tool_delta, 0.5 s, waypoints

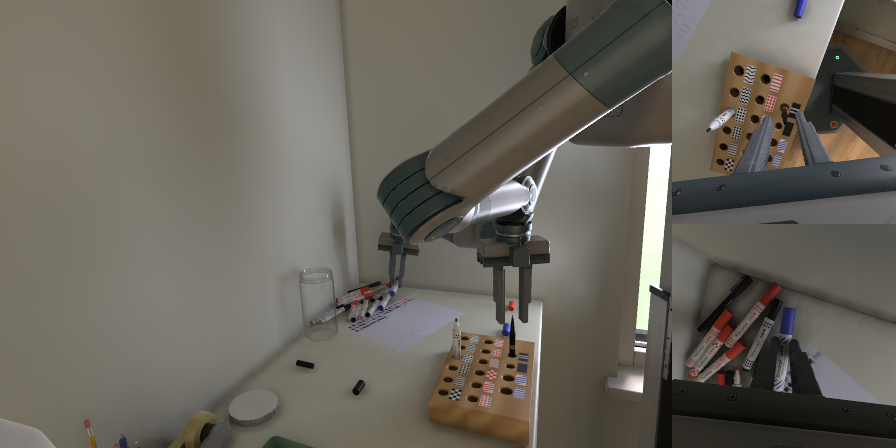R 161 483 1280, -10 98 15, 94 15 -29, 18. L 338 393 795, 0 100 0, 100 0 -2, 36. Base. Camera 530, -2 21 98, 100 8 0

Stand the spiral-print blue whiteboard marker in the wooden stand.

R399465419544498429494 L520389402480506473500 B500500500
